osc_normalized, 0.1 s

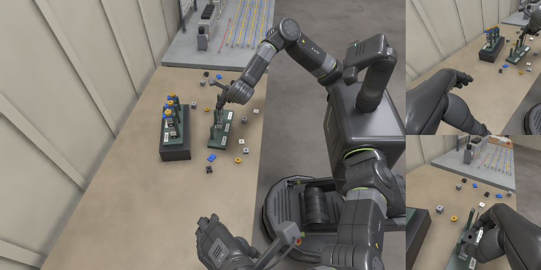R 546 -98 165, 42 -2 -91, -5 -100 0, 10, tips 15 28 124, 15 61 125, 7 45 63, -10 42 56, -22 42 51. L 436 484 335, -22 -37 -90, -87 50 0, 96, tips 15 12 123, 21 -106 124, 4 -106 125, -13 -107 122, -28 -104 102. Base. Camera 432 637 871, 17 -61 -77, -98 -18 -8

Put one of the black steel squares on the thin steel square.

[0.000, 0.000, -0.017, 0.000, 0.000, 0.000, 1.00, 0.000, 0.000, 0.000, 0.000, 0.000, 0.000, 0.000, 0.000, 0.000, 0.000, 0.000, 0.000, 0.000, 0.000, 0.000, 0.000, 0.000, 0.000, 0.000, 0.000, 0.000, -1.00, 0.000, 0.000, 0.000, 0.000, 0.000, 0.000, 0.000, 0.000, 0.000, 0.000, 0.000, 0.000, 0.000, 0.000, 0.000, 0.000, 0.000, 0.000]
